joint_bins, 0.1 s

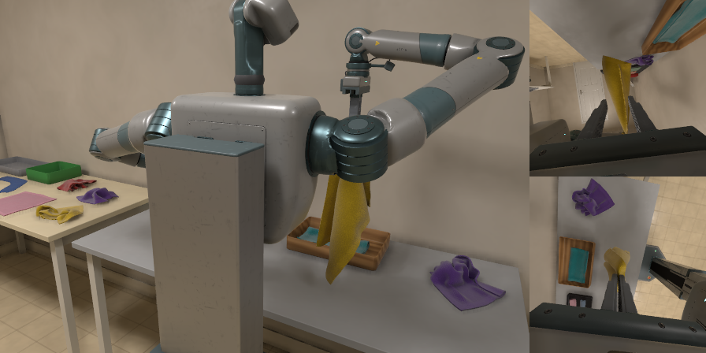R joints 116 35 -84 119 -61 97 -3, 448 -126 1337, 0 0 -100, -100 0 0, 4. L joints 49 72 -78 112 -20 46 -108, 448 196 1083, 0 -98 -21, 100 0 0, 49. Torso joints 860. Base. Camera -666 -417 1532, 85 45 -28, 47 -88 1

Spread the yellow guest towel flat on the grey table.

128 128 128 128 128 128 128 0 128 128 128 128 128 128 128 97 128 128 128 128
